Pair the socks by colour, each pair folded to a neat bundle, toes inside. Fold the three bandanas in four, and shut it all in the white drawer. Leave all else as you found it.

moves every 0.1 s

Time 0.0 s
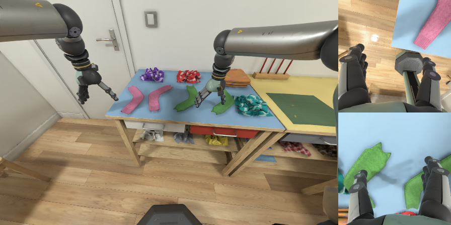C544 R551600372500600500400500497126t500425645i523574647m500574647r477574647e581513303 L409583360500600500600500503126t500576645i523426647m500426647r477426647e393503286

R500499499 L500499499
R500498499 L500498499
R500494499e498496502 L500494499e502496503
R501488499e498490502 L501488499e502489502
R501483498e498485502 L501482498e502484502
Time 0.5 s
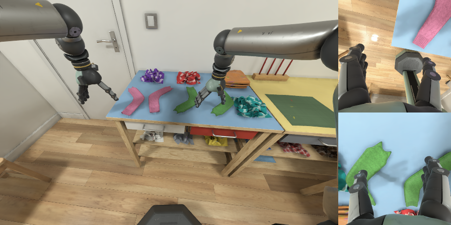C544 R551599372500600500400500497126t500425645i523574647m500574647r477574647e581513303 L409583360500600500600500503126t500576645i523426647m500426647r477426647e393504286

R500479498e498482502 L500478498e503482502
R500474499e496479501 L500474499e504479503
R500474499e496479501 L500475499e504479503
R500476499e497480502 L501477499e503480503
R500479499e497481502 L501479499e502481503
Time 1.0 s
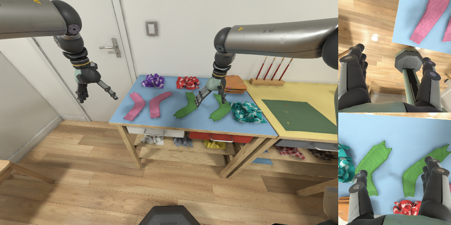C544 R551598372500600500400500497126t500425645i523574647m500574647r477574647e580513303 L409581359500600500600500503126t500576645i523426647m500426647r477426647e393504285

R501480499e497481502 L500479499e502481503
R500479499e497481502 L500479499e503481503
R500480499e498482502 L501480499e502481503
R500478499e497481502 L501478499e503480503
R500479499e497481502 L500479498e502480503
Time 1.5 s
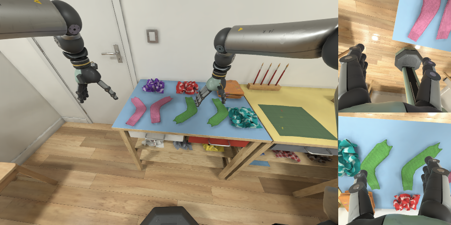C544 R551598372500600500400500497126t500425645i523574647m500574647r477574647e580513303 L409581360500600500600500503126t500576645i523426647m500426647r477426647e393504285

R500479499e498481502 L500479498e502481503
R501477499e498480502 L500477499e503480503
R501478498e498481502 L501478499e503480503
R500479498e497481502 L501479499e503480503
R500480499e497481502 L500479499e502481503
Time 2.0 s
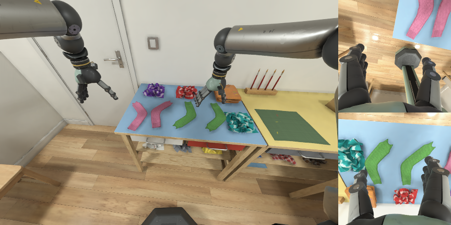C544 R551598372500600500400500497126t500425645i523574647m500574647r477574647e580513303 L409581360500600500600500503126t500576645i523426647m500426647r477426647e393503285

R500479499e497481502 L500479499e502481503
R500478499e497481502 L500479498e502480503
R500480499e498482502 L501480498e502481503
R501485499e498484503 L501484499e501483504
R501490498e498489503 L500490499e501489504
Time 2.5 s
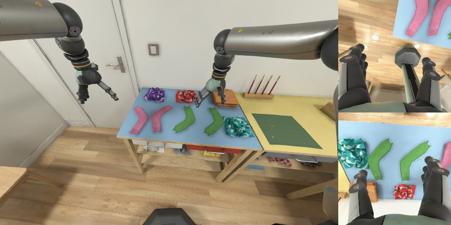C544 R551599372500600500400500497126t500425645i523574647m500574647r477574647e581513303 L409583360500600500600500503126t500576645i523426647m500426647r477426647e393504285

L500495499
R500498499
R500498499
L500498498
hold
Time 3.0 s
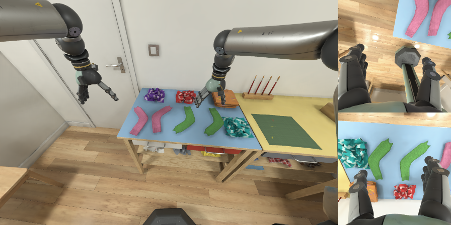C544 R551599372500600500400500497126t500425645i523574647m500574647r477574647e581512303 L409583359500600500600500503126t500576645i523426647m500426647r477426647e393503285

hold
B505500496
B516501490
B527502482
B535503477
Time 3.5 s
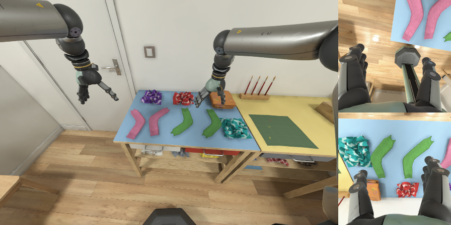C543 R551599373500600500400500497126t500425645i523574647m500574647r477574647e580513304 L409583360500600501600500503126t500576645i523426647m500426647r477426647e393503284

B542503472
B544503471
B542503472
B536502476
B529502481
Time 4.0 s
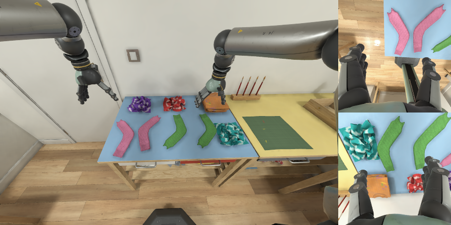C544 R551599371500600500400500497126t500425645i523574647m500574647r477574647e580512301 L409583359500600500600500503126t500576645i523426647m500426647r477426647e392503282

B517501488
hold
hold
hold
hold
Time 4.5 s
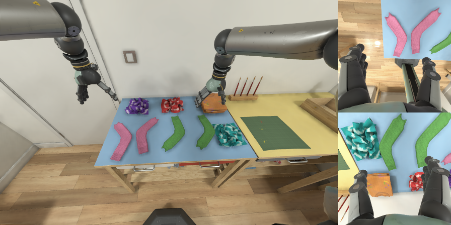C543 R551599372500600500400500497126t500425645i523574647m500574647r477574647e581512304 L409582359500600501600500503126t500576645i523426647m500426647r477426647e392503286

hold
hold
hold
hold
hold
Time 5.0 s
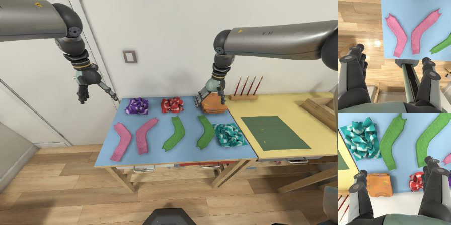C544 R551599371500600500400500497126t500425645i523574647m500574647r477574647e581512303 L409583359500600500600500503126t500576645i523426647m500426647r477426647e393503285

hold
B500499501
B501492506
B502479515
B504465524
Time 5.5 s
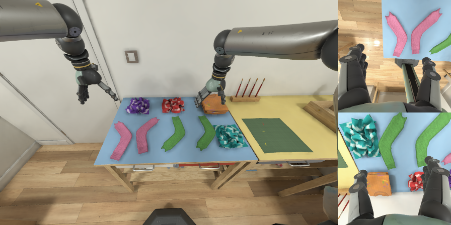C544 R552599372501600500400501497126t500425645i523574647m500574647r477574647e582512302 L409583359500600500600500503126t500576645i523426647m500426647r477426647e393503286

B506453532
B507445537
B508441540
B508442541
B507445539
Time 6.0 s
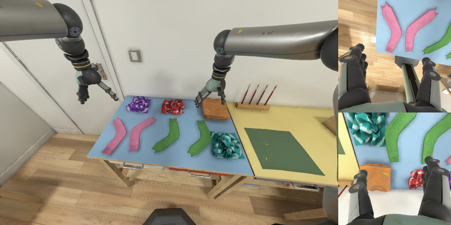C544 R551599372500600500400500497126t500425645i523574647m500574647r477574647e578512301 L409582359500600500600500503126t500576645i523426647m500426647r477426647e390503287

B506451534
B505460528
B503474519
B502487510
hold
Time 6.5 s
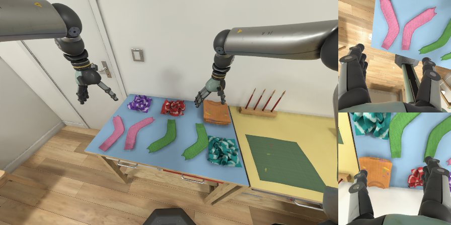C544 R550599372500600500400500497126t500425645i523574647m500574647r477574647e579512303 L408582359499600500600501503126t500576645i523426647m500426647r477426647e391503285

hold
hold
hold
hold
hold
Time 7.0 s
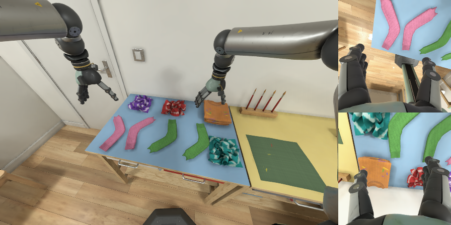C544 R551599372500600500400500497126t500425645i523574647m500574647r477574647e580512303 L409582359500600500600500503126t500576645i523426647m500426647r477426647e392503285

hold
hold
hold
L508500497500497500500t500499500i500501500m500501500r500501500
Rt500504500i500496500m500496500r500496500 L517500495500493500500t500496500i500504500m500504500r500504500
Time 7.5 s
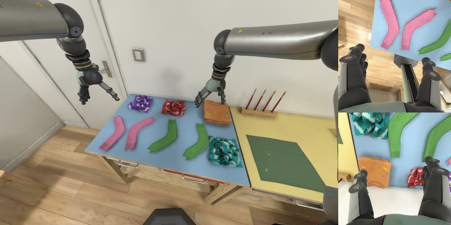C544 R551599372500600500400500497126t500425645i523573647m500573647r477573647e581512303 L411583359500600500600500506126t500575645i523427647m500427647r477427647e393503285

R501500498t500507500i500493500m500493500r500493500 L525501493500488500500t500492500i500508500m500508500r500508500
R501501497t500510500i500490500m500490500r500490500 L532503491500485500500t500490500i500509500m500509500r500509500e509496503
R500502497500501500500t500510500i500490500m500490500r500490500 L535505490500484500500t500490500i500510500m500510500r500510500e511496504
R500503497t500509499i500490499m500490499r500490499 L535505490500484500500t500491500i500510500m500510500r500510500
R500504497t500507499i500490499m500490499r500490499 L534506491500484500500t500493500i500511500m500511500r500511500
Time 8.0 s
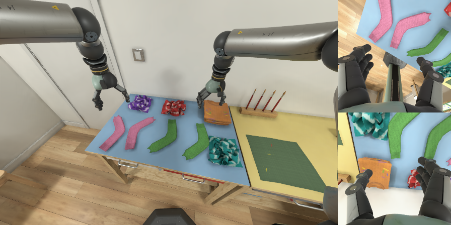C544 R551601371500600500400500498101t500439645i523558647m500558647r477558647e581513303 L429585355500600500594500534102t500561646i523442647m500442647r477442647e396502287

R500504498t500506500i500489500m500489500r500489500 L533508491500484500500t500494500i500511500m500511500r500511500
R500505498t500506500i500489500m500489500r500489500 L533509490500484500500t500494500i500511500m500511500r500511500e513500508
R500506497t500507500i500489500m500489500r500489500 L533510490500483500500t500493500i500511500m500511500r500511500e515498507
R500506497500501500500t500509500i500489500m500489500r500489500 L533510491500484500500t500492499i500511500m500511500r500511500e513502509
R500506498t500509500i500489500m500489500r500489500 L533511491500484499500t500491499i500511500m500511500r500511500
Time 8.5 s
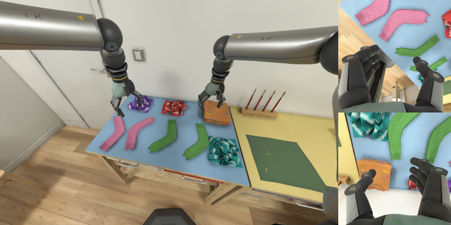C544 R551604370500600500400500499076t500448645i523541647m500541647r477541647e582514304 L447591351499600500579500561076t500552645i523459647m500459647r477459647e402503291

R500507499t500510500i500488500m500488500r500488500 L531512491500484500500t500490500i500512500m500512500r500512500
R499508498t500510500i500488500m500488500r500488500 L531513491500483500500t500490500i500512500m500512500r500512500
R500509498t500510500i500490500m500490500r500490500 L531513491501484500500t500490500i500506500m500506500r500506500
R500509498501501500500t500510500i500495500m500495500r500495500 L532515490500484499500t500491500i500505500m500505500r500505500
R500509498t500510500i500497500m500497500r500497500 L532515491500483499500t500490500i500504500m500504500r500504500
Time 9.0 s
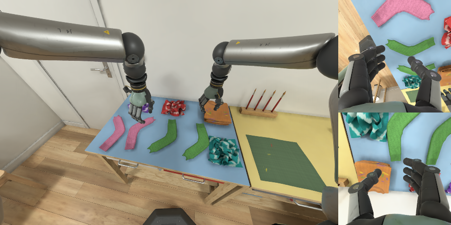C544 R551609370500600500400500500049t500461645i523528647m500528647r477528647e583517304 L465599346500600500556500583050t500539645i523471647m500471647r477471647e409508298

R500510498t500511499 L531515491500483500500t500489500
R500511498t500503499i500498500m500498500r500498500 L531516491500484500500t500497499i500503499m500503499r500503499
R499510498t500512497i500492498m500492498r500492498 L530516491501484500500t500487497i500508498m500508498r500508498
R499510498t500502500i500499500m500499500r500499500 L530516491501484500500t500497500i500501500m500501500r500501500
R499511498500501500500t500502500 L529516491500484499500t500499500
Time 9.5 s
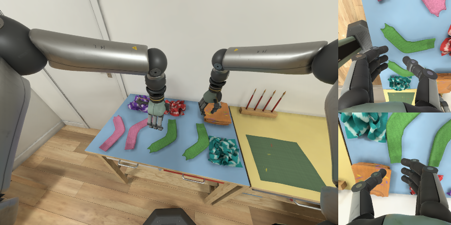C544 R551616370500600500400500500034t500471644i523523646m500523646r477523646e585520305 L482608342499600500528500596034t500528644i523477646m500477646r477477646e419515305

R499511498t500501501 L529517491500484499500t500500501i500497501m500497501r500497501e522513510
R499511499i500502500m500502500r500502500 L529518491500484500500
R500512499 L530518490500484500500e527512508
R500513499i500501500m500501500r500501500 L529518491500484499500e527508505
R499515498500501500500 L528520490500484500500e527511505
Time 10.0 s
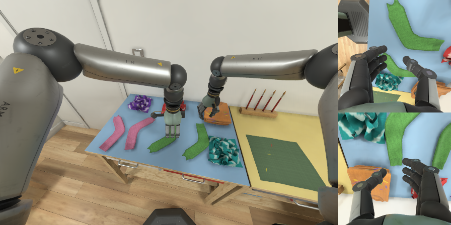C544 R551623369500600500400500501036t500472645i523526646m500526646r477526646e585524307 L499619337500600499497501600036t500528645i523475647m500475647r477475647e433520309

R499517499e500517506 L527521490501484500500e526517506
R499520499e500520507 L527525490501484500500e526522507
R499522499 L527527491500484499500e525523506
R499523500 L527528490500484499500
R498525499 L527529489500483500500
